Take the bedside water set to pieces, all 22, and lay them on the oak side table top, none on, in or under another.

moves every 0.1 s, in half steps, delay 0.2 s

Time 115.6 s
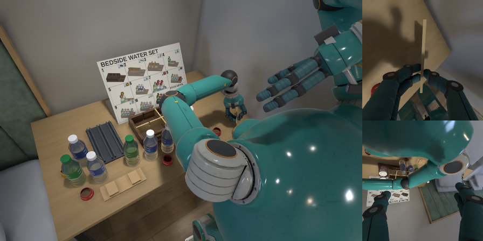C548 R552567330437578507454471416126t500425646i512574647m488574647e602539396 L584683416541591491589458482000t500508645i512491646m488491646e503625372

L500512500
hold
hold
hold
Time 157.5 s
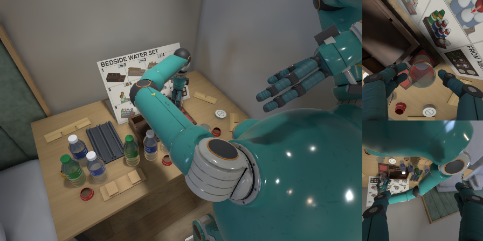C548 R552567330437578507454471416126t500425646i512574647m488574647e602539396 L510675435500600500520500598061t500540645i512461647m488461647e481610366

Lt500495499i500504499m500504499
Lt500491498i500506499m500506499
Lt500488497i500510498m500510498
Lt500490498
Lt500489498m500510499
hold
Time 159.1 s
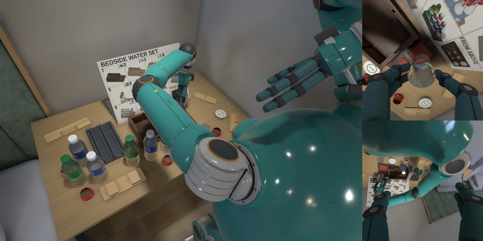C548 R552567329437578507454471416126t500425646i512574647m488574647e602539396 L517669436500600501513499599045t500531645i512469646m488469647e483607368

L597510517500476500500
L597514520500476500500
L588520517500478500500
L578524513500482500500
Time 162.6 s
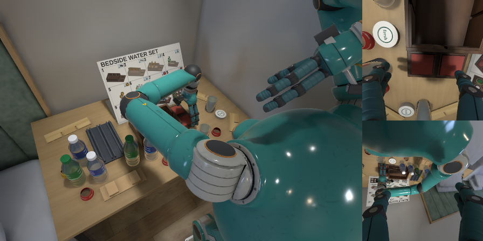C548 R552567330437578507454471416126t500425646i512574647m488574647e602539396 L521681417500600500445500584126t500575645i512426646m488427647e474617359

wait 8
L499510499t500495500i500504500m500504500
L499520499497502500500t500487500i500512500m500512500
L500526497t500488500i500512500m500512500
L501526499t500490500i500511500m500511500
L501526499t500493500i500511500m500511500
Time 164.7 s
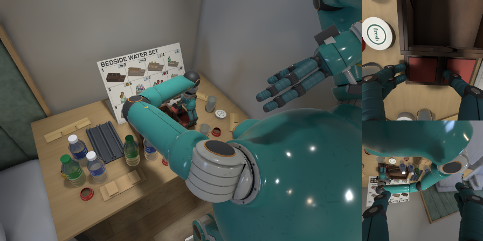C548 R552567330437578507454471416126t500425646i512574647m488574647e602539396 L521689417500600499446501584071t500550646i512462641m488462640e476621359

Lt500495494
Lt500496495
L500504500503500500500t500499502i500502500m500503500
L500508500t500501500i500500501m500501500
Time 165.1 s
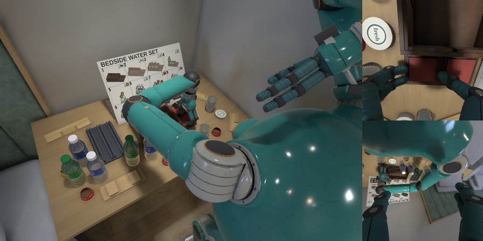C548 R552567330437578507454471416126t500425646i512574647m488574647e602539396 L521689417500600499446501584057t500538638i512465635m488464635e476621359

L500512500t500501499i500499500
L501512501t500500497i500499500m500499500
L500512500t500499497
L500512500
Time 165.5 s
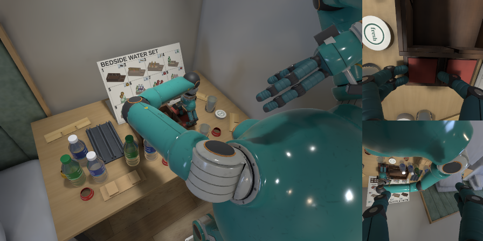C548 R552567330437578507454471416126t500425646i512574647m488574647e602539396 L521691417500600500446500584056t500538637i512465636m488465635e476621359

L500512500
L500510500
L500500500
hold
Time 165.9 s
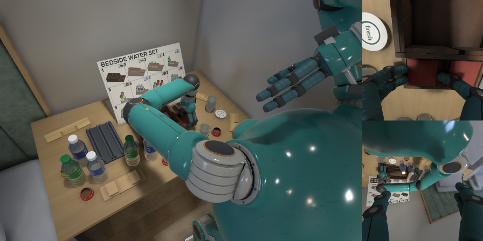C548 R552567330437578507454471416126t500425646i512574647m488574647e602539396 L521693417500600500446500584055t500537634i512464635m488465635e476623359

hold
hold
hold
hold
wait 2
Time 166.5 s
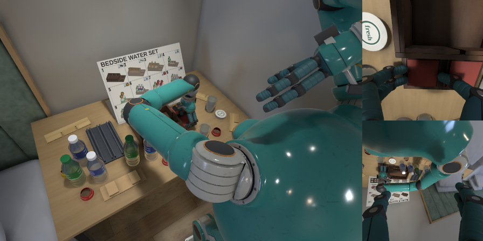C548 R552567330437578507454471416126t500425646i512574647m488574647e602539396 L521693417500600500446500584055t500537634i512464635m488465635e476623359

L500504500t500499499i500502498m500502498
Lt500496497i500501500m500501500
Lt500497500i500503500m500502500
Lt500496500i500503499m500503499
L500504500i500503499
hold
Lt500497499
Li500502499m500502499
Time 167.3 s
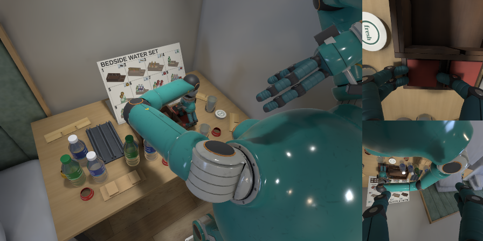C548 R552567329437578507454471416126t500425646i512574647m488574647e602539396 L521693417500600500446500584050t500534633i512467634m488467634e476623359

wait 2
L500484500
L503468500
L517464502
L538476506
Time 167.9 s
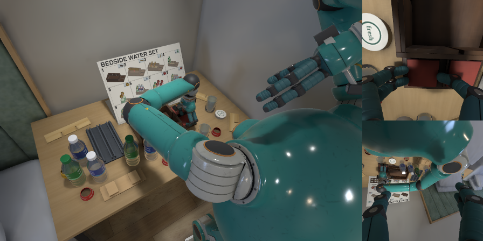C548 R552567330437578507454471416126t500425646i512574647m488574647e602539397 L521691417500600500446500584050t500535633i512467633m488467633e476622359

L568492512
L590504516
L591518514
L578524513500498500500
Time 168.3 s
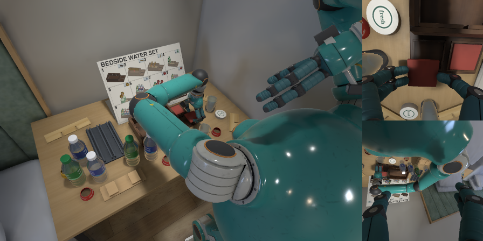C548 R552567329437578507454471416126t500425646i512574647m488574647e602539396 L532688419500600500446500584050t500534633i512467633m488467633e480620363

L553530508
L530534506
L513532501
L503524500
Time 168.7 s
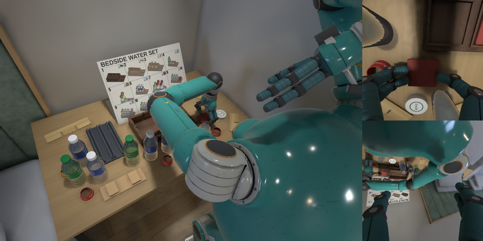C548 R552567330437578507454471416126t500425646i512574647m488574647e602539396 L546693422500600500445500584050t500534633i512467633m488467633e493624369

L499512501
hold
hold
L499506499
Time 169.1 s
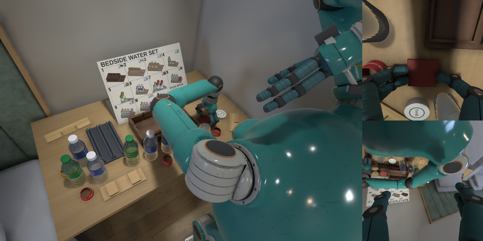C548 R552567329437578507454471416126t500425646i512574647m488574647e602539396 L547697422500600500445500584051t500534632i512467633m488467633e496626369

hold
L499504499t500499500i500501500m500501500
Lt500501501i500499501m500499501
Lt500502503i500498503m500498503
L500500500t500503504i500497504m500497504
L499482499
L497460500i500499502m500499502
L486456506
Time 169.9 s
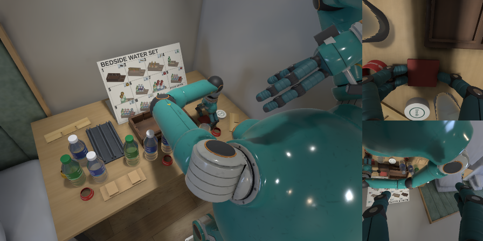C548 R552567330437578507454471416126t500425646i512574647m488574647e602539396 L548696422500600500445500584056t500537636i512464636m488464636e496626369

L471466511t500500499i500501500m500500499
L444476519i500501499
L423480526t500499499i500501500m500500501
L410484531t500497498i500502500m500502500
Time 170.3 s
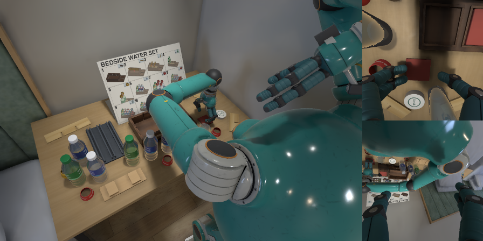C548 R552567329437578507454471416126t500425646i512574647m488574647e602539396 L543688423500600500445500584057t500537636i512464637m488464637e493622369

L409490532t500500499i500500499m500501499
L412498529
L420504526t500501500
L436510522
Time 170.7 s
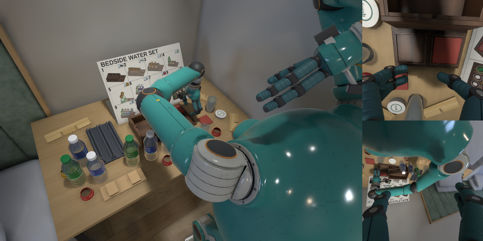C548 R552567330437578507454471416126t500425646i512574647m488574647e602539396 L524685430500600500445500584054t500536635i512465636m488465636e486618367

L451516517
L472520509
L489522503
L499516501
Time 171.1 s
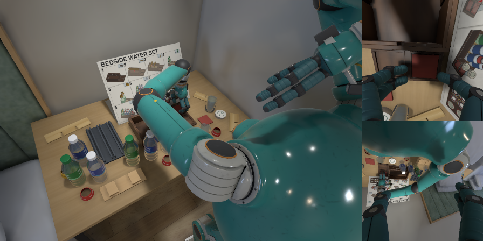C548 R552567330437578507454471416126t500425646i512574647m488574647e602539396 L511688434500600500445500584055t500537634i512464636m488465636e483618365

L500506500
hold
hold
hold
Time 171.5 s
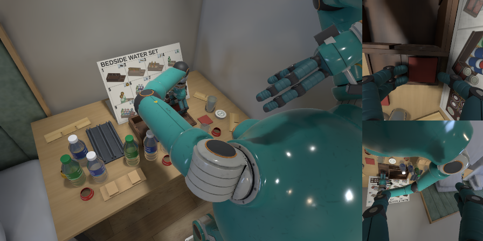C548 R552567330437578507454471416126t500425646i512574647m488574647e602539396 L510690434500600500445500584055t500537634i512464636m488465636e484619365

L500506500
L501510501
L501512501
L499512501499498501500
L497512500
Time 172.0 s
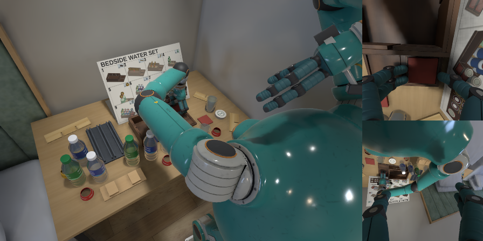C548 R552567330437578507454471416126t500425646i512574647m488574647e602539396 L510692434500600500445500584055t500537634i512464636m488465636e484620365

L500512500500500500500
L500512500
L500500500
hold
